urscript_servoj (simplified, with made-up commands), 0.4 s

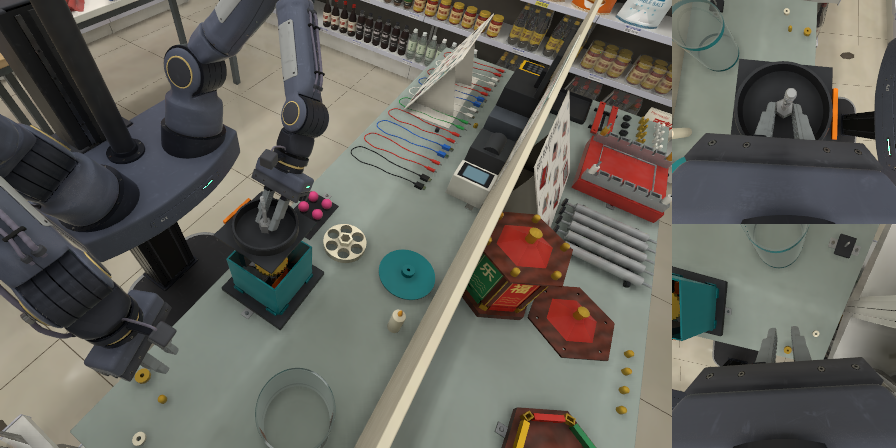R joints -3 21 -17 107 -11 39 -26, 466 -299 253, 20 6 -98, 33 -94 1, 20. L joints 10 36 29 109 -3 36 -74, 427 7 260, -1 -58 -81, -100 1 1, 24. Torso joints 582. Base. Camera 760 -321 865, -28 53 -80, 84 54 7
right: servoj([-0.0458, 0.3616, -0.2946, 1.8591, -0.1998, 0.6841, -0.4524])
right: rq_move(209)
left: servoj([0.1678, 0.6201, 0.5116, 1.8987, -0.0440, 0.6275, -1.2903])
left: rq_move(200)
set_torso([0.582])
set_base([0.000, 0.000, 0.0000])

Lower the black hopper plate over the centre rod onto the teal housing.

right: servoj([-0.0454, 0.3613, -0.2946, 1.8600, -0.1996, 0.6836, -0.4529])
left: servoj([0.1895, 0.7760, 0.4573, 1.9249, -0.1035, 0.4669, -1.3424])
left: rq_move(254)
